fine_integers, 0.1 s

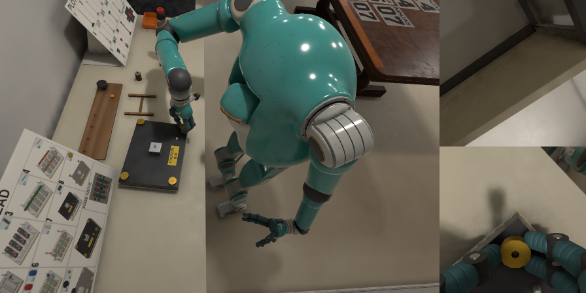R 292 -97 826, -1 0 -100, -51 86 0, 17, tips 0 -17 145, 12 18 147, -12 17 146. L 102 323 610, 97 -19 14, 7 81 58, 126, tips 0 75 145, 12 -74 147, -12 -74 147. Base. Camera 380 392 1544, -24 -44 -86, -95 30 12
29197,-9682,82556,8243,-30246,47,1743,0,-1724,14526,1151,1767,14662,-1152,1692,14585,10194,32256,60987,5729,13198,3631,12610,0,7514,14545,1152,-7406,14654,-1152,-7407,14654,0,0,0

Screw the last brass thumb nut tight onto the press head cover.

29114,-9672,82544,8245,-30241,45,240,0,-1324,14426,1151,1467,14562,-1152,1492,14585,10187,32254,60987,5729,13197,3631,12610,0,7515,14544,1152,-7407,14654,-1152,-7407,14654,5,8,1
